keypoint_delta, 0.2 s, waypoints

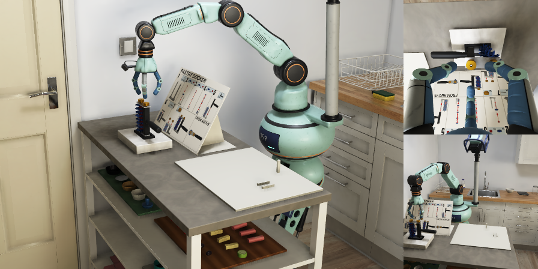R -219 627 2276, 0 100 0, 6 0 100, 60, tips 0 -38 147, 33 19 146, -32 19 146. Base. Camera 1717, 0 33 94, 100 -1 0

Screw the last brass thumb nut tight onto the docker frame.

R517470504500500504500500495t500500500i500500500m500500500
